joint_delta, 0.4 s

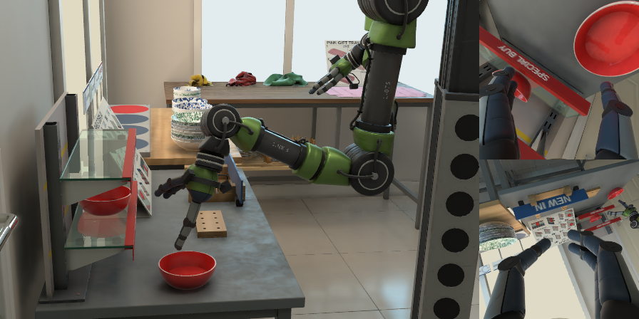R joints 87 -6 139 55 -107 -147, 273 -431 265, 64 55 -54, -47 83 29, 26, tips 0 -22 146, 12 21 146, -12 21 146. L joints 20 -2 116 -19 -98 -68, 513 367 100, 60 -12 -80, -48 75 -47, 126, tips 0 75 146, 12 -74 147, -12 -74 147. Torso joints 636. Base. Camera 130 1567 591, 19 -94 -28, -98 -20 2

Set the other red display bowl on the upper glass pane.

R500500500500500500499t500500500i500500500m500500501 L476551436393431356500t500499500i500500500m500500500 B500500500
